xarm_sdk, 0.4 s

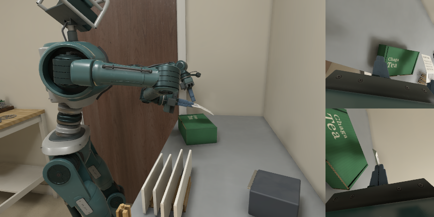R 514 -23 185, 96 -14 -25, 25 -3 97, 0. L 601 203 152, 22 -36 -91, -11 -93 35, 0. Base. Camera 219 -963 434, 16 95 -26, 98 -18 -4
right.set_servo_cartesian([513.7, -23.1, 185.2, 104.7, 0.1, 81.9])
right.set_gripper_position(0)
left.set_servo_cartesian([600.6, 203.4, 151.7, 159.1, -14.2, -1.7])
left.set_gripper_position(0)
base.move(0.0, 0.0, 0.0)

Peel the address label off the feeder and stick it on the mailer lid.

right.set_servo_cartesian([519.0, 14.7, 171.9, 104.7, 0.1, 84.9])
right.set_gripper_position(3)
left.set_servo_cartesian([600.8, 203.0, 151.5, 159.0, -14.2, -1.7])
left.set_gripper_position(4)
